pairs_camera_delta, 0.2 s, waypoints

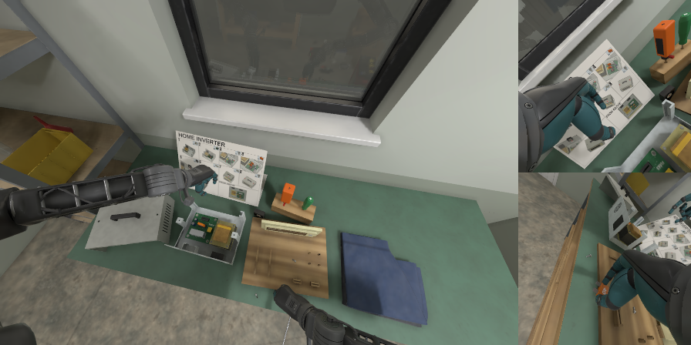R 92 456 634, 7 42 90, -83 -47 29, 13, tips 15 28 124, 15 66 125, 7 45 63, -10 43 56. L -189 56 659, 0 52 85, -53 73 -44, 26, tips 15 -18 124, 15 -75 126, 7 -43 74, -10 -41 66. Base. Head 11 59. Camera 824, 0 -52 -86

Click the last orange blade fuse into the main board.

R: position x=+1 y=-32 z=+19 rotation rx=+0.2 ry=+9.5 rz=+14.8 grip=-13 thumb thumb_x=+1 thumb_y=+16 thumb_z=-5 index index_x=+2 index_y=-17 index_z=-5 middle middle_x=+0 middle_y=+0 middle_z=+0 ring ring_x=+0 ring_y=+0 ring_z=+0 | L: position x=+0 y=+0 z=+0 rotation rx=-0.2 ry=+0.0 rz=-0.3 grip=+1 thumb thumb_x=+0 thumb_y=+1 thumb_z=+0 middle middle_x=+0 middle_y=+0 middle_z=+0 ring ring_x=+0 ring_y=+0 ring_z=+0 | base forward=+0 left=+0 turn_left=+0.0 | head pan=+0.7 tilt=+0.2
